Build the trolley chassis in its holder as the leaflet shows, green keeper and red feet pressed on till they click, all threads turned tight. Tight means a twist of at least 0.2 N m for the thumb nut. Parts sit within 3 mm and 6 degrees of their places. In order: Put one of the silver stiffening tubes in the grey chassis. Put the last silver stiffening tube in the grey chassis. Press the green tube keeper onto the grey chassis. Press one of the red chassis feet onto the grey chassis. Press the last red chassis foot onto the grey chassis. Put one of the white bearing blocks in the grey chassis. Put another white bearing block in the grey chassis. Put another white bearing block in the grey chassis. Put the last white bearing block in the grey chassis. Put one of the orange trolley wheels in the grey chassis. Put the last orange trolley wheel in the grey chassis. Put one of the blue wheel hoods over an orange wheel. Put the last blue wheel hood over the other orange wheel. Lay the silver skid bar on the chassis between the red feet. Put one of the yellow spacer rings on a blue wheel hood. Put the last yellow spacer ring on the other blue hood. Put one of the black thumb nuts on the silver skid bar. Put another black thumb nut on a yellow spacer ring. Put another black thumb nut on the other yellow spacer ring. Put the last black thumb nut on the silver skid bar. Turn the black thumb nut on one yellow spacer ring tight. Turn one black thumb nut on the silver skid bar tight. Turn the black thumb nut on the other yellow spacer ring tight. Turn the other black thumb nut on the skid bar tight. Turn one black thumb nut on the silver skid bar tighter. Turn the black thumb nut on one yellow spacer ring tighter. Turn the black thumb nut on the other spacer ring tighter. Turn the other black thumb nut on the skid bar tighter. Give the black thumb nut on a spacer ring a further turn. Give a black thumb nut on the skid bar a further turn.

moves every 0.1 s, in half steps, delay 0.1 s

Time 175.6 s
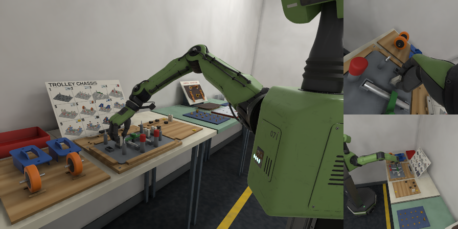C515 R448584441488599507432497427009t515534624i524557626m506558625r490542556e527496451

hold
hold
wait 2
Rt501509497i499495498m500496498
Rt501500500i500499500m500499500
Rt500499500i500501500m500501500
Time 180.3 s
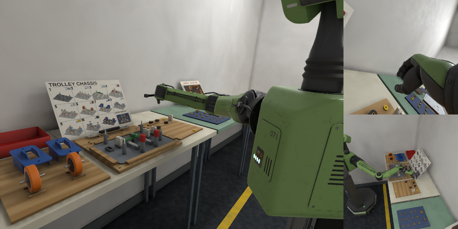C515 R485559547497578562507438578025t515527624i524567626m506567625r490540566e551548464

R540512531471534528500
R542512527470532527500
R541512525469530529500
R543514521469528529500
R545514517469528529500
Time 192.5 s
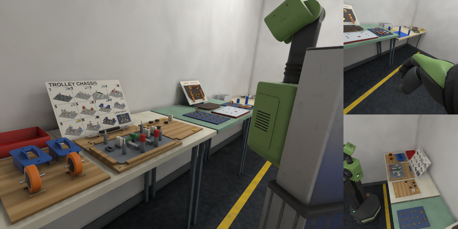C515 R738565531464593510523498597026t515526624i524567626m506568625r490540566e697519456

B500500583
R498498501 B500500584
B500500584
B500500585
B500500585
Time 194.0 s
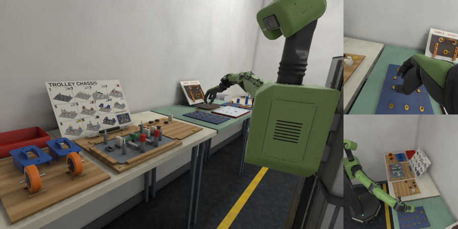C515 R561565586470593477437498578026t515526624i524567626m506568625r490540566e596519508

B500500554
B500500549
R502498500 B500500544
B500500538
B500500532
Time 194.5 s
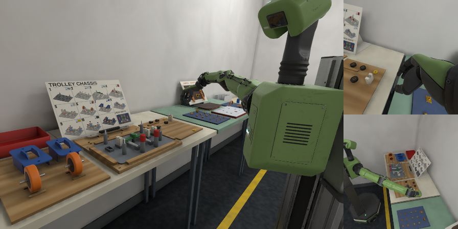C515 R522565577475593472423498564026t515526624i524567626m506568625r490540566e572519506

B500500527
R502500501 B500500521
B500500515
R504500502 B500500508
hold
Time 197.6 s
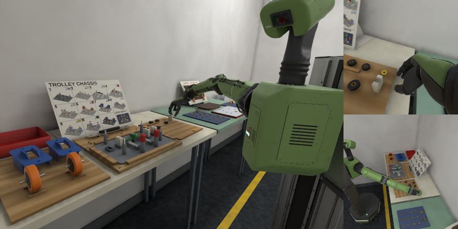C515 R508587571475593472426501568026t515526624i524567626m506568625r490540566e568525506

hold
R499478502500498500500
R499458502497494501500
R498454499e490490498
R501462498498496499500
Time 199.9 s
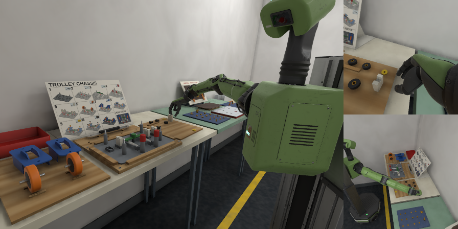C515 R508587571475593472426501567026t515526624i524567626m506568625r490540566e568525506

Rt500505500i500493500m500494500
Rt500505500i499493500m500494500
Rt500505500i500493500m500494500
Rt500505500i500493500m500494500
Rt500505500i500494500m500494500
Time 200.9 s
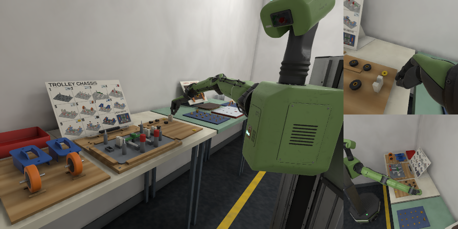C515 R508582571476592471424501565000t515541624i524550626m506551625r490540566e567523506

R495412491496490500500t501506498i499497499m500497499
R486412477495486502500t500503499i500498499m500499499r500500497
R475426457494478504500t500502499i500498499r500500497
R463450434491466505500r500501498
R457474418491458505500
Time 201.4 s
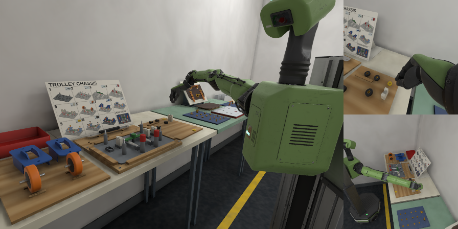C515 R504560565479591463415502553000t514540624i523548625m506550625r490540561e562517504

R458488412491456505500t501505499m500498500
R459494408491456505500
R464498408493458506500
R465500406495458507500t501503499i500502501m500499500r500500501
R468502403496458505500r500500502
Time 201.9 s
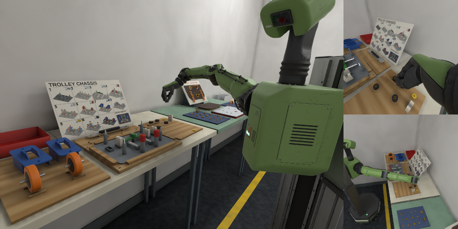C515 R493558537494587451401499510000t515540625i523548625m507550625r490541561e560510503

R472506405498460504500
R475508413500464504500t500503499m499499499
R480508426501470503500t500504499i500499499r500500501
R487506444501478503500
R494504465499488502500i500499499
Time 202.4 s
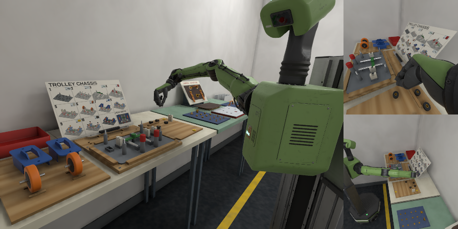C515 R486560516508587451402497479000t514541625i523548625m506550625r490541563e558505501

R497502486r500500499
hold
R500498500500500500500
hold
Rt501504499
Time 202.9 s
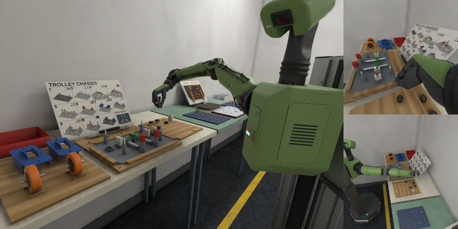C515 R486560514508587451403497477000t514540624i523548625m506550625r490541562e558505500

hold
Ri500501500
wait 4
Rt500504498i501502500
hold
hold
Ri500501500m500498499
R506500507501496503500i501502500m500499499
R516496522508490508500t500497500i502509502m501505500r500500501
R526494535510486513500t500489500i501517501m501514500r500499503
R532492542513484515500t500485500i502520501m500515500r500499504
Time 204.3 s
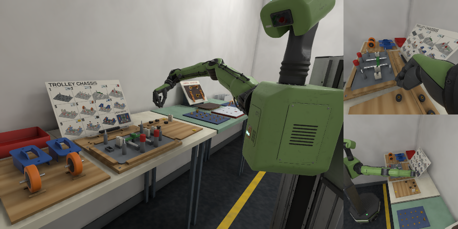C515 R488559518507589455404494472000t514539624i524551626m506553625r490541563e559506501

R531492540513484515500i500515500m500512501
R524494530510488511500i500507499r500500501
R517496521508492508500t501499500i499501499
Rm500501500
hold
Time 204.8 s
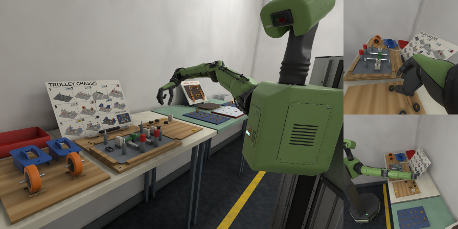C515 R495558527502593464409486461027t514525624i524568625m507567626r490540566e560508502

hold
R500500500 B500500504
B500500515
B500500530
B500500536
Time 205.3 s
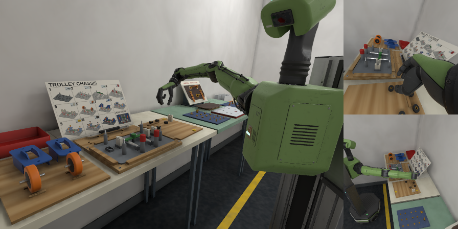C515 R491558524503593464410487458027t515526624i524568625m507568626r490540566e555508500

R497498496 B500500529
hold
R504500502
hold
hold
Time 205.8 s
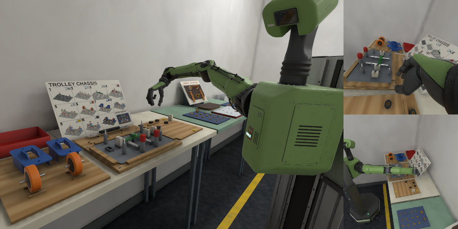C515 R481558517505593464413487452027t515526624i524568625m507568626r490540566e548508498

hold
hold
hold
R500502500
R500512500e500512500
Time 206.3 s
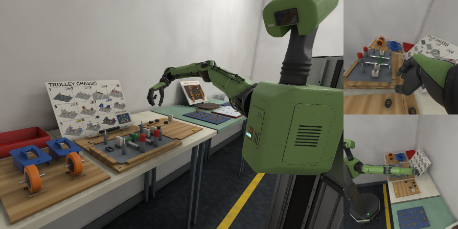C515 R481558517505593464413487453027t515526624i524568625m507568626r490540566e548508498

R500526500e500528500
R500534500e500536500
R500526500e500528500
hold
R499500497
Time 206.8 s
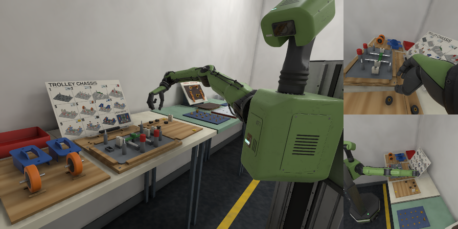C515 R481565517505593464413487453027t515526624i524568625m507568626r490540566e548515498

hold
R500502500
hold
R503500504502500501500
R513496526510494508500
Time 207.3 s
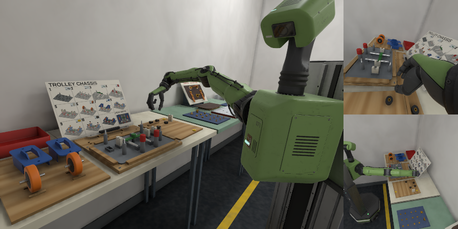C515 R481565517505593464413487453027t515526624i524568625m507568626r490540566e548515498

R526492551518486517500
R538492571526482523500
R546494583532482525500
R550498583538482523500
R551502581538480521500e503524506
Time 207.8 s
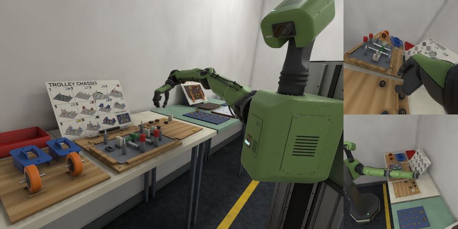C515 R490563535491599486423484438027t515526624i524568625m507568626r490540566e549520500

R555508578540482518500
R555516574540482515500
R543540558532486509500
R528558541523490504500
R512556520
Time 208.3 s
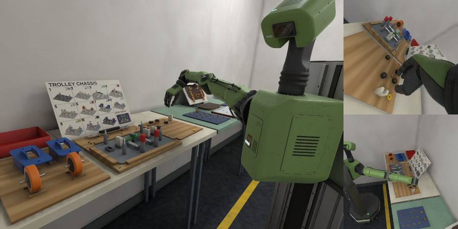C515 R503570555477596516435498424027t515526624i524568625m507568626r490540566e552527502

R504544505
R501522498
R500506500
hold
hold
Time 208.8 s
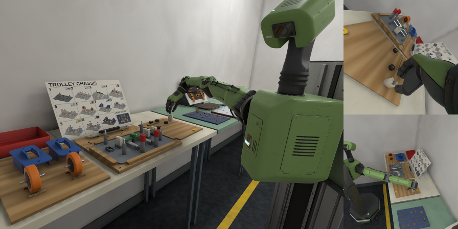C515 R504578556477595519436500423027t515526624i524568625m507568626r490540566e554528502

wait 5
R498518499500500500500
R497534498500502500500
R498536499
R500528500502500501500
R500522500
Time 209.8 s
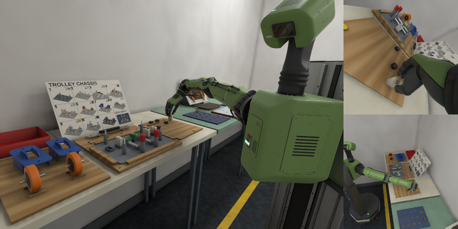C515 R504584556477595519435500424027t515526624i524568625m507568626r490540566e555530503

R501518498
R500510500
hold
hold
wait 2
Rt500504500i500495500m500494500
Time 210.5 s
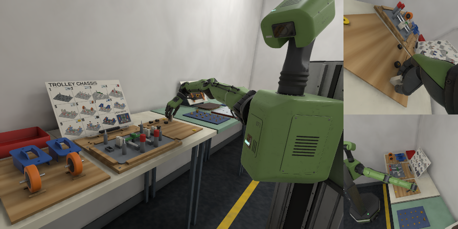C515 R504587556477595520435500424027t515526624i524568625m507568626r490540566e556531503

hold
Ri500495500m500494500
Rt500503501i500495500m500494500
Rt500503501i500495500m500494500
Rt500504500i500495500m500494500
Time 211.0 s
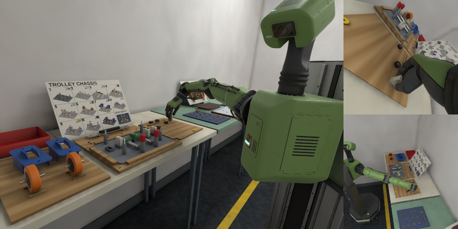C515 R504587556477595520436500424012t515531625i524559626m507558626r490540566e556531503

Rt500502500i500494500m500499500
Ri500496500m500500499
Rt501509498i499497499m499495498r500500499
Rt502516495i498496497m499491496r500500497
Rt502521493i498493497m499490496
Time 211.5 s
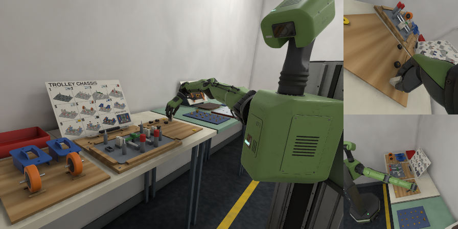C515 R504587556477595520436500424009t515533625i524557625m506556626r490540564e556531503

Ri498492497r500500497
R500486500t501518494i498491497r500500497
R500462500m500490495r500500497
R500436500500498500500r500500497
R499414497
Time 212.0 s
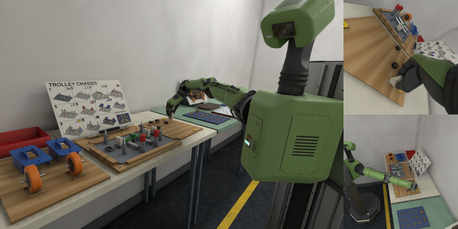C515 R504579556476595520436500423009t515533625i523557626m507556626r490540560e554529503

R492406486497498501500r500501497
R479410468490496501500
R466430447483492502500
R453458428477486501500r500501499
R446480415476482498500
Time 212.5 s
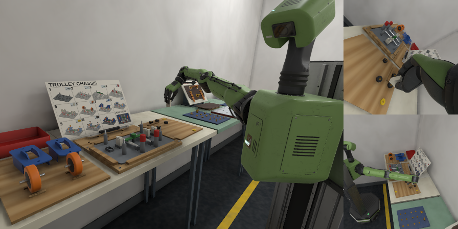C515 R496559545474596507441490420009t515533625i523557626m507556626r490541557e549520500

R446490411477482496500
R448494407480484496500r499501499
R452500405483484493500
R456504407486486492500
R461508410488488493500
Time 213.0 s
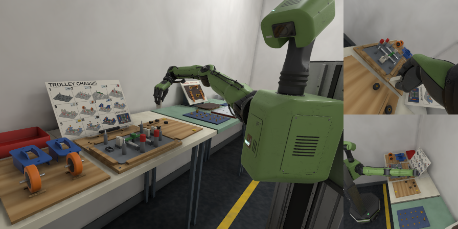C515 R482558520481597486453479414009t515533625i523557626m507556626r489543556e548512497

R469510423492490493500
R477510442496494495500
R486506463497496498500
R495502484498498499500
hold
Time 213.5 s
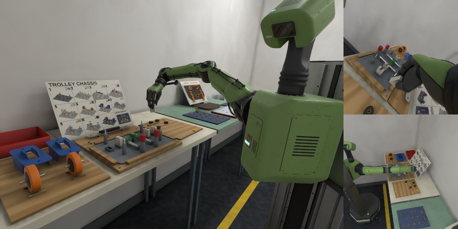C515 R477560506486597482457477412009t515533625i523557626m507556626r489543556e547509496

hold
hold
hold
R500490500e500490500
R500474500e500474500
R500460500e500462500
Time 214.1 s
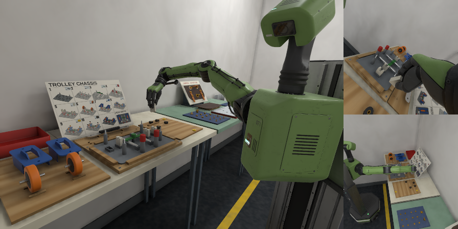C515 R477557506486597481457477413009t515533625i523557626m507556626r489543556e547506496

R501458498e500460500
R500466500e500464500
R500482500
hold
hold
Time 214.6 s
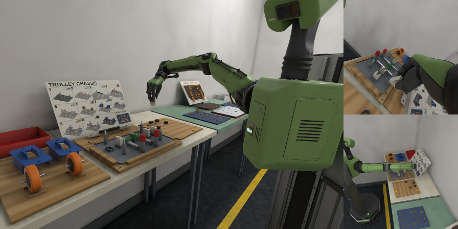C515 R477551506486597481457477413009t515533625i523557626m507556626r489543556e547499496

hold
hold
B500500502
B500500514
B500500532
R496500495 B500500547
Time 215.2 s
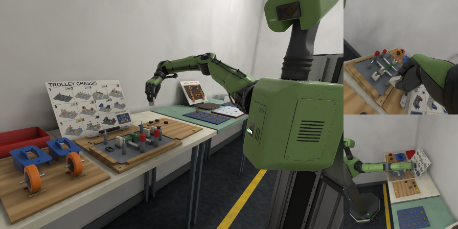C515 R472550501487597480461477411009t515533625i523557626m507556626r489543556e542499494

B500500555
B500500553
B500500543
B500500525
hold
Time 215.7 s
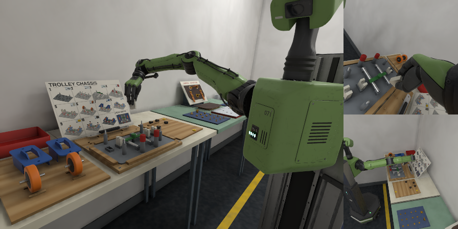C515 R452550478490597479477477405009t515533625i523557626m507556626r489543556e523499484

R503498505
hold
R500500500t500518494i499492497
hold
hold
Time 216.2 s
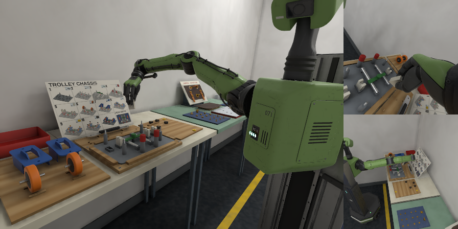C515 R453550479490597479477477406009t515533625i524557625m507556626r489543556e524499484

hold
R488506468501502498500
R476514436501504498500
R469518414504508501500
R468520403506510502500
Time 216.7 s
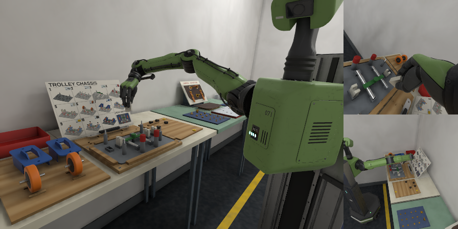C515 R448553468490598481473479406009t515533625i524557625m507556626r489543556e523496482

R470520397507512504500
R472520396510514506500
R474522395512516511500
R480524398514518515500
R488538413515520516500
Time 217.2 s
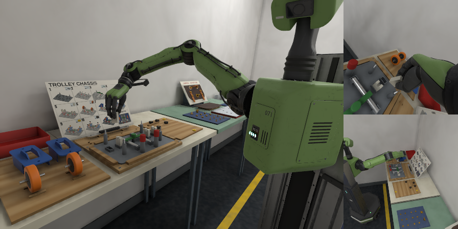C515 R441559440482598494462487408009t515533625i524557625m507556626r489543556e521486475

R494554434515522516500
R497570460512524513500
R500574484512526511500
R501564496512522505500
R503546497510514501500
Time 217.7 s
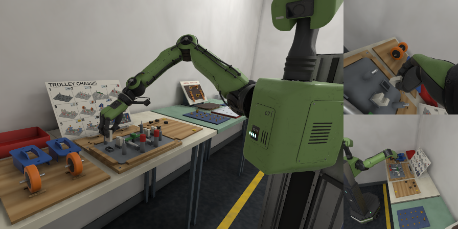C515 R440576431473596512444494418009t515533625i524557625m507556626r489543556e515484469

R503526497
R498508499501502498500
hold
hold
hold
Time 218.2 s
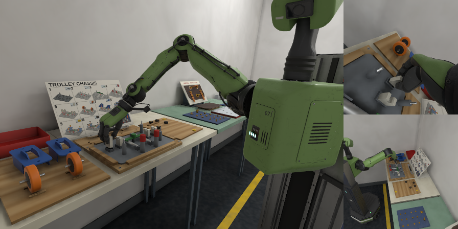C515 R440580431475596515441497419009t515533625i524557625m507556626r489543556e513485467

hold
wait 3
R503502500500500503500
R504506501500502503500
R503508503
R500508500503502500500
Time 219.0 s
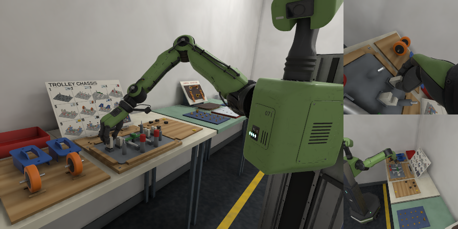C515 R440581431474595515441496420009t515533625i524557625m507556626r489543556e513486468

R500508497504502501500
R501508496503502500500
Rt502518494i499493497
R502506501
hold
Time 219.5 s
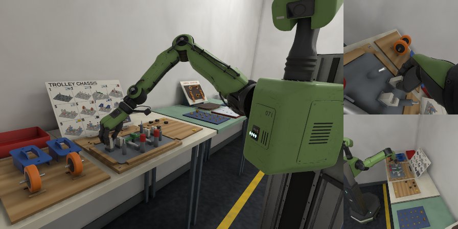C515 R440582431473595517439497421008t513533624i524556625m507557626r489543556e512485466

Rt504517495m498488495
R503504500
R503496503497498500500
R502486504494496500500t502518494m499491495
hold
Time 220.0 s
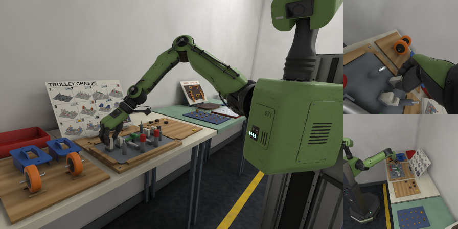C515 R440581431473595515441496420009t515532625i525557625m506556626r489543556e514486468

R500494500
hold
hold
hold
hold
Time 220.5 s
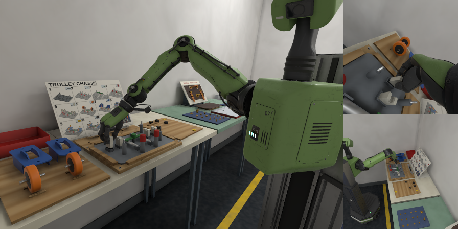C515 R440580431473595514441495419009t515533625i525557625m505556625r489543556e514486468

hold
R501500498
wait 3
R502476501494492500500
R500454503490484502500t501518494m500492497
R500444503489482501500
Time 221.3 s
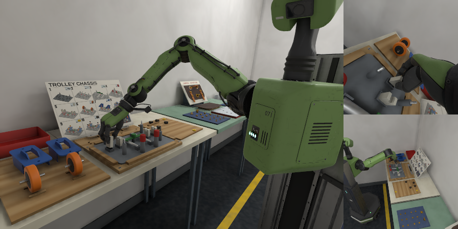C515 R440577431472596510444493417009t515533625i525557625m505556625r489543556e517486471

R500444503491482498500
R499454502495486496500
R500466500498490496500
R500480500
hold
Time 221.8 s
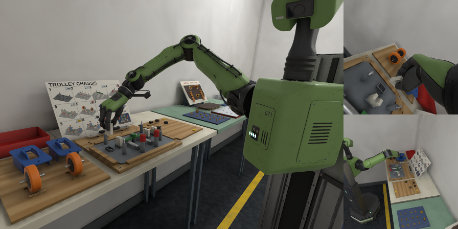C515 R440565431473596501456489411009t515533625i525557625m505556626r489543556e520483472

hold
hold
R501496498
R503486500e500484500
R503476500e500478500
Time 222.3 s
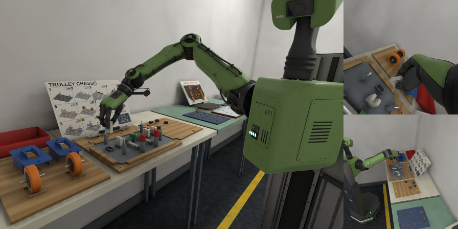C515 R440563431474596501455489411009t515533625i525557625m505556626r489543556e520481472

R500476500e500480500
R500488500
hold
hold
hold
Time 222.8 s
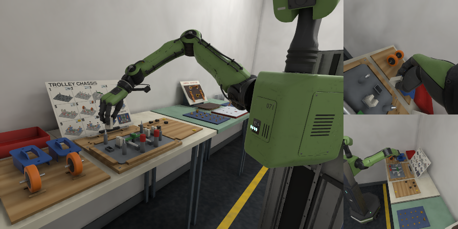C515 R440560432474596501455489411009t515533625i525557625m505556626r489543556e520479472

R501498498500500500500
R501502498t501518494m500491495
R500524497503506500500
R500546494506514500500
R498552493508516499500
R500550494510514501500
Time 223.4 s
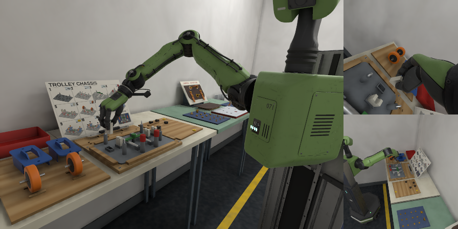C515 R440569431474596509447494415009t515533625i525557625m506556626r489543556e517479470

R501544496513512501500
R501540496513508501500
R500538497511506499500
R500534497510506501500
R500518497
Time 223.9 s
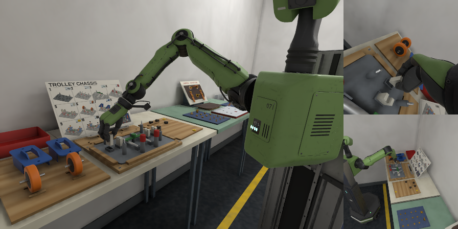C515 R440580431475595520441502419009t515533625i525557625m506556626r489543556e510480463

R500506497503502500500
R500500500
hold
hold
hold
hold
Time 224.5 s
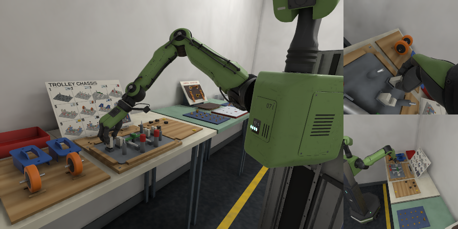C515 R440580431475595521441502419009t515533625i525557625m506556626r489543556e509480462

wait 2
R500502500500502500500
R500506500502504501500
R500508500
R501508498503502500500
R500508497
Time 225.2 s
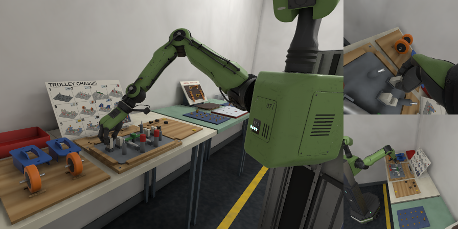C515 R440582431476594523439503421009t515533625i525557625m506556626r489543556e508480461

R500508497503502500500
hold
R500502500
hold
hold
